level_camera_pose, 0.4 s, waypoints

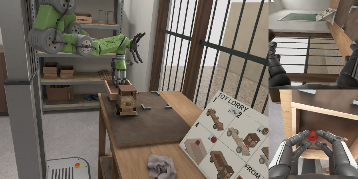R -65 441 1216, -2 100 -6, 45 -4 -89, 13, tips 19 -15 146, 18 14 146, -18 13 146, -18 -12 146. L 73 255 1438, 57 0 -82, 0 100 -1, 126, tips 18 97 130, 18 -97 132, -18 -98 131, -18 98 132. Base. Camera 1364, 3 36 93, 100 -8 0
R484610554498600494545496411013t500500500i500500500m500500500r500500500 L518564609557500418500600499126t500500500i500500500m500500500r500500500 B500500500

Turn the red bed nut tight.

R484609553503600495596495471018t500498501i500503501m500504500r500495500 Li500500499m500501500
